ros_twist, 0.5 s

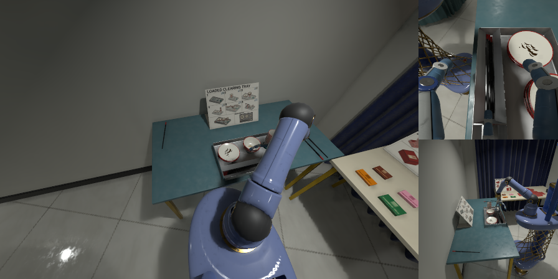R 358 -250 891, -2 70 -71, 87 -34 -35, 136, tips 0 -75 147, 64 37 148, -69 40 146. Base. Camera 14 133 1602, 61 -14 -78, -23 -97 0

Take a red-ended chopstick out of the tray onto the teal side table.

twist: {linear: {x: 0.001, y: -0.012, z: 0.037}, angular: {x: 0.30, y: 0.00, z: 0.00}}
gripper: {position: 0.122}
thumb: {thumb_x: 0.000, thumb_y: 0.000, thumb_z: 0.000}
index: {index_x: 0.000, index_y: 0.000, index_z: 0.000}
middle: {middle_x: 0.000, middle_y: 0.000, middle_z: 0.000}
cmd_vel: {linear: {x: 0.000, y: 0.000}, angular: {z: 0.000}}
